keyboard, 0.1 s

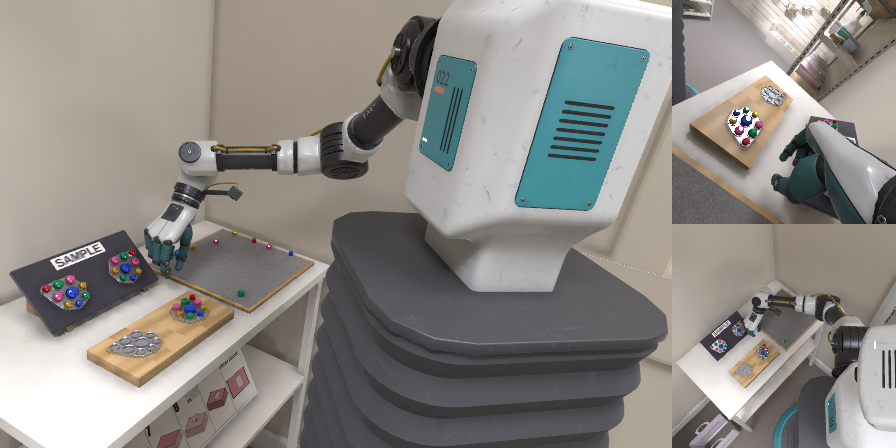R -270 525 901, 1 100 0, -37 0 -93, 11, tips 15 29 124, 15 65 126, 6 44 74, -10 41 66, -22 39 59. Base. Camera 591, 6 38 92, 99 -15 0

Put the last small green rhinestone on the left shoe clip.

> a8 f3 w18 e5
